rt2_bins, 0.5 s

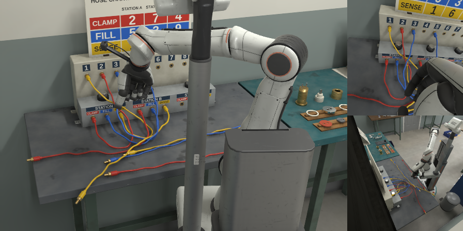R 316 380 206, -18 34 -92, 97 -11 -23, 12, tips 24 43 155, 25 90 156, 9 62 105, -14 57 94, -30 55 85. Base. Camera -1028 272 926, 87 -5 -49, -5 -100 2

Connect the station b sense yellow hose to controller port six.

0 70 150 58 124 103 194 233 128 128 128 128 128 128 128 128 128 128 128 128 128 128 128 128 128 128
